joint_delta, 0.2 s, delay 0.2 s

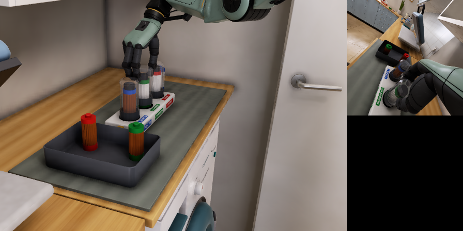R joints 13 48 45 36 -103 -102, 706 -33 154, 0 0 -100, -7 100 0, 48, tips 19 21 149, 31 89 150, 8 88 150, -14 52 68. Torso joints 825. Camera -35 692 474, 59 -70 -41, -75 -66 4

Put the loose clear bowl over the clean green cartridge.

R505462572512520585485t502524496i499488498m500489497r500500500
